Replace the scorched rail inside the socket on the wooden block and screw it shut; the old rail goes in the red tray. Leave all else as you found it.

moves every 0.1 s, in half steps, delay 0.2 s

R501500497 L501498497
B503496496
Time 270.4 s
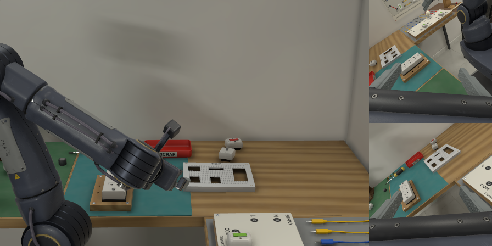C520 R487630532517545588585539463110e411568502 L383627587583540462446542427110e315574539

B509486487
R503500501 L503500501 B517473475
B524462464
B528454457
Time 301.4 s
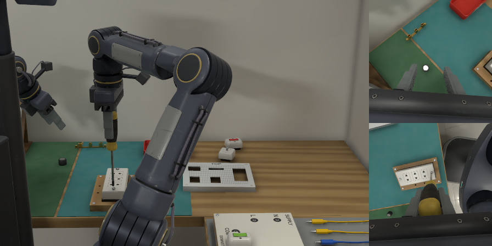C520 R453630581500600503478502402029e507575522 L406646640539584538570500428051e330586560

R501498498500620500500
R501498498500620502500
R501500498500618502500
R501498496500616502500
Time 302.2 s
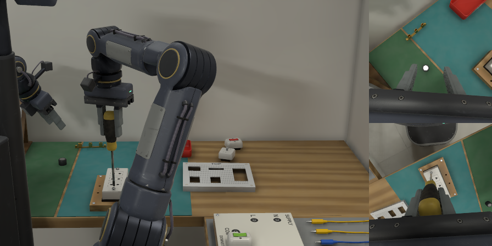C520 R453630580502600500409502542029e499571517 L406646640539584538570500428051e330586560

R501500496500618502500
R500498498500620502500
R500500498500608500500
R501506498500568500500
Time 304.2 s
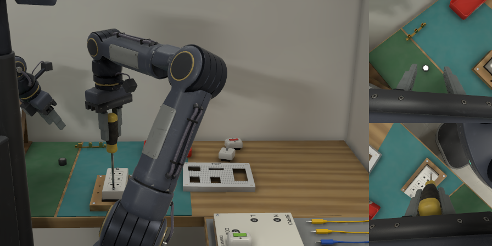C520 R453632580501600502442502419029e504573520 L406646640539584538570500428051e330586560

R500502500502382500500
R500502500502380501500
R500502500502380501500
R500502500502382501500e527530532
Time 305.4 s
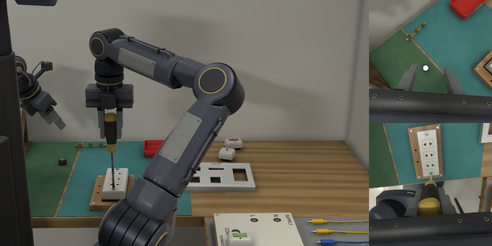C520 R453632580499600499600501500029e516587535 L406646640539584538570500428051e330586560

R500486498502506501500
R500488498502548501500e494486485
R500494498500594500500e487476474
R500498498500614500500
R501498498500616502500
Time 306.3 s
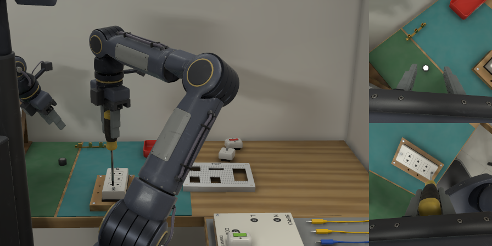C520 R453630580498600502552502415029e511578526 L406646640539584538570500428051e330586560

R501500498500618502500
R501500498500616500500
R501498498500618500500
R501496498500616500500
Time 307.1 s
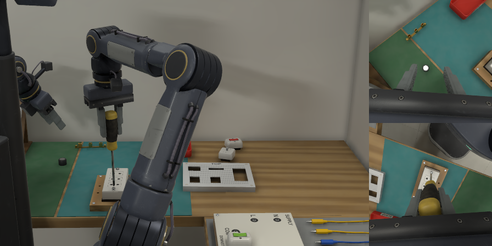C520 R453630580502600501406502467029e501572518 L406646640539584538570500428051e330586560

R499498496502618501500
R501498498502616501500
R501498496500616502500
R500498498500616500500
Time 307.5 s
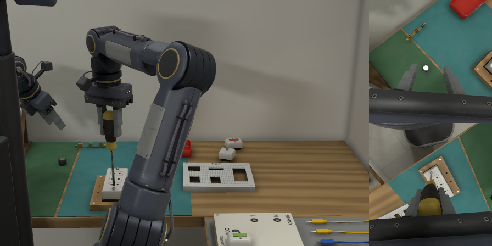C520 R453630580502600500415502552029e499571517 L406646640539584538570500428051e330586560

R500498498500618500500
R499500496500610502500
R501506498500570502500
R501512498500516500500
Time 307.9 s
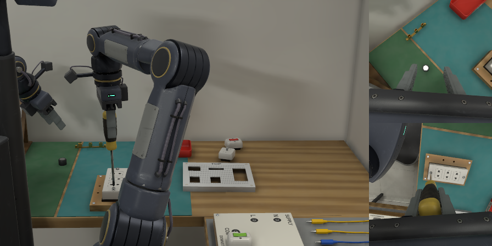C520 R453630580501600499486502599029e496569516 L406646640539584538570500428051e330586560

R501510498500454500500
R501504498500408500500
R501502498500386498500e516508513
R502502500500378498500
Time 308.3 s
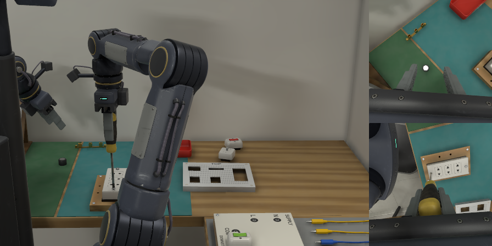C520 R453632580501600499501501600029e495569515 L406646640539584538570500428051e330586560

R502502500500380500500
R502502500502382500500
R502502500502382500500
R502502500501380498500
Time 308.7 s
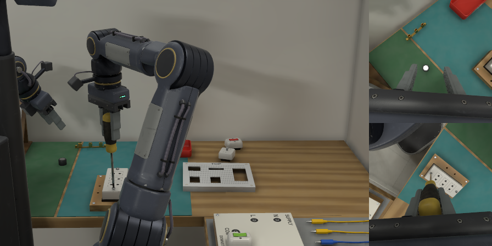C520 R453632580502600499424502565029e498570517 L406646640539584538570500428051e330586560

R502502500501380498500
R502502500502380500500e521510511
R502502500502378500500
R502502500502382500500
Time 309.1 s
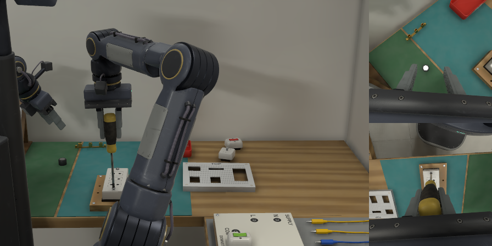C520 R453632580502600501401502484029e501572518 L406646640539584538570500428051e330586560

R500502500502380500500
R500502500502382500500
R500502500502380500500e523518519
R500502500502380500500
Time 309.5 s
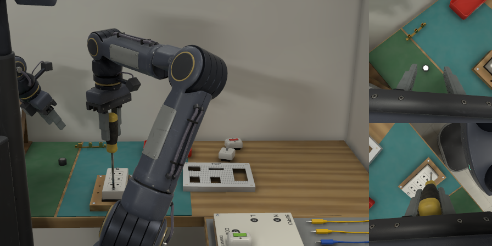C520 R453632580500600502450502413029e505574521 L406646640539584538570500428051e330586560

R500502500502378501500
R500502500502382501500
R500502500502378501500e527528532
R500502500502382501500
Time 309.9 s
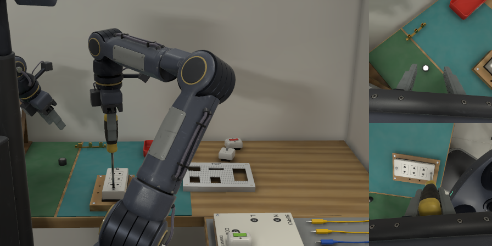C520 R453632580499600501536501407029e510578525 L406646640539584538570500428051e330586560

R500502498500380502500
R500502498500390500500
R500502498500430502500
R500502500500474502500
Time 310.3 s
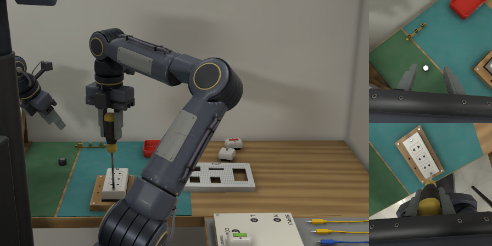C520 R453632580499600500595501470029e515584532 L406646640539584538570500428051e330586560

R500502498
hold
R500500498
R500494498
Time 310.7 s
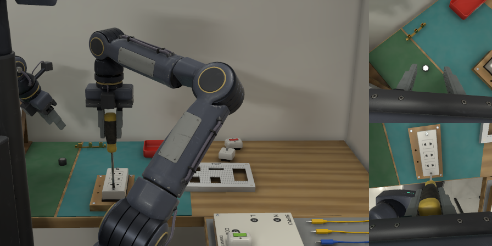C520 R453632580499600500600501500029e516586535 L406646640539584538570500428051e330586560

R500486498500506502500
R500486498502548501500e494488485
R501496498502594501500
R501500498500614502500
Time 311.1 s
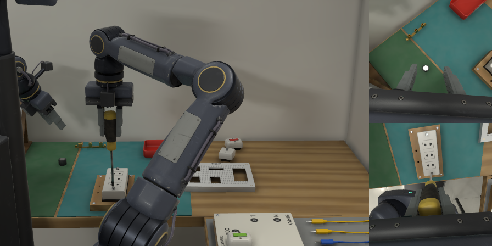C520 R453630580498600500600502494029e516586534 L406646640539584538570500428051e330586560

R501498498500618500500
R500498500500616500500
R500498500500618502500
R501498498500618502500e483482480
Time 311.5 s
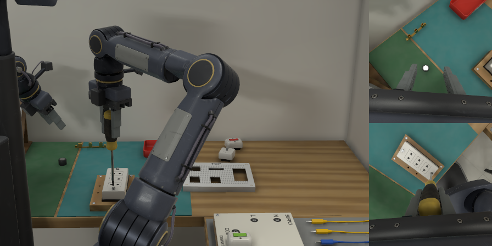C520 R453630580499600502562502421029e512580527 L406646640539584538570500428051e330586560

R501498496500618500500
R501498498500618500500
R501498498500618502500
R501498498500618502500
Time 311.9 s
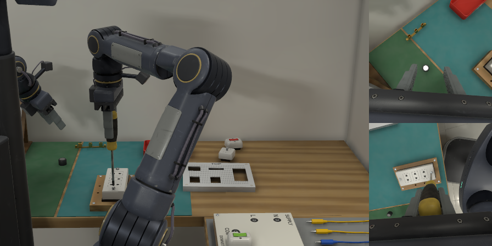C520 R453630580500600503478503402029e507575522 L406646640539584538570500428051e330586560

R501498498500618502500
R501498498500616500500
R501498498500618500500
R501498498500618502500e489496497
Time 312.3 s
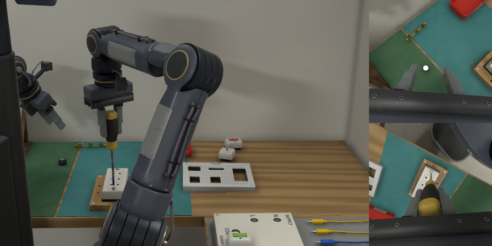C520 R453630580501600502410502456029e502572519 L406646640539584538570500428051e330586560

R501498498502618501500
R501500496500616502500
R499498496500618502500
R500498498500616500500
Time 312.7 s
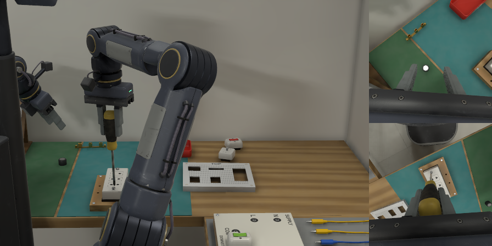C520 R453630580502600500410502543029e499571517 L406646640539584538570500428051e330586560

R500498498500616500500
R501500498500618502500
R501500496500608502500
R501506496500568500500
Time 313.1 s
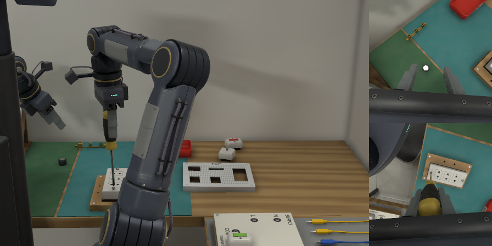C520 R453630580501600499476502597029e496569516 L406646640539584538570500428051e330586560

R500512498500518500500
R500508500500454500500
R501502498500406500500e513506511
R501502498500384500500
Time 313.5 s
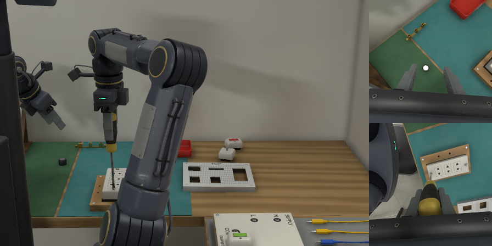C520 R453632580500600498510501599029e495569515 L406646640539584538570500428051e330586560

R501502498500384500500
R501502498500380498500
R502502500501382498500
R502502500500380500500
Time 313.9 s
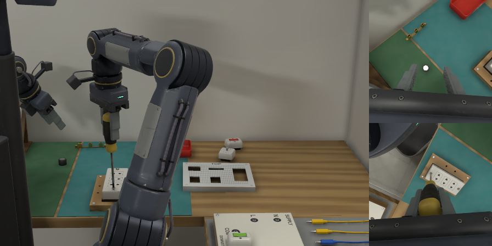C520 R453632580501600499432502574029e497570517 L406646640539584538570500428051e330586560

R502502500502380500500e519510510
R502502500502382500500
R502502500502384500500
R502502500502382500500
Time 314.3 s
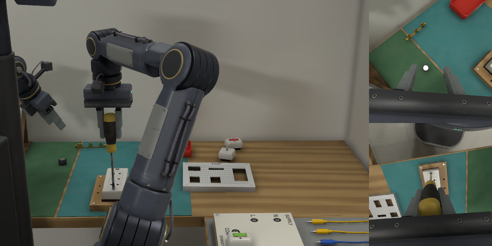C520 R453631580502600501400502493029e500571518 L406646640539584538570500428051e330586560

R500502500502380500500
R500502500502378500500
R500502500502382500500e522514515
R500502500502382500500
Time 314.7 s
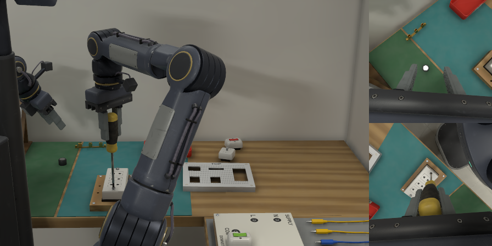C520 R453631580501600501442501418029e504573520 L406646640539584538570500428051e330586560

R500502500502382501500
R500502500502380501500e526520520
R500502500502382501500
R500502500502380501500
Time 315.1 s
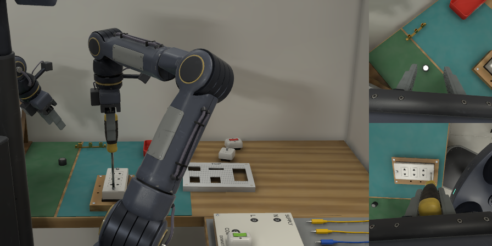C520 R453631580499600501526501403029e508576524 L406646640539584538570500428051e330586560

R500502498502380501500e527532532
R500502498502380501500
R500502498500388502500
R500502500500430502500
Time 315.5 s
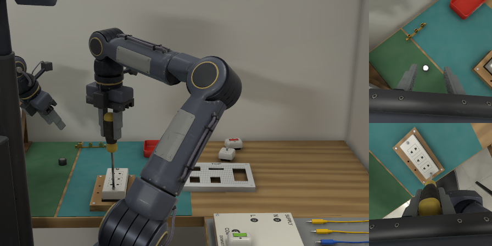C520 R453631580499600501591501460029e513582530 L406646640539584538570500428051e330586560

hold
R500502498
hold
R500500498
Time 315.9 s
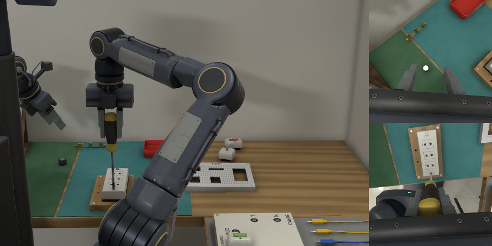C520 R453631580498600500600502500029e516586535 L406646640539584538570500428051e330586560

R500494498
R500486498500506502500
R498488499500548502500
R500496498500594500500
